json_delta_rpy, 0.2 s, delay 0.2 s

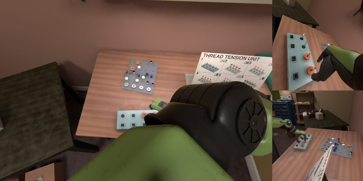R 204 -279 84, 1 -4 -100, 99 13 0, 29, tips 15 16 125, 15 77 126, 7 43 74, -10 40 66. Base. Head -40 62. Camera 99 -41 785, 36 -30 -88, -64 -77 0

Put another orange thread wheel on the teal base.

{"arm": {"position": {"x": 0.4, "y": 0.2, "z": 1.1}, "rotation": {"roll": 0.0, "pitch": 0.1, "yaw": 0.2}, "grip": 0.31}}
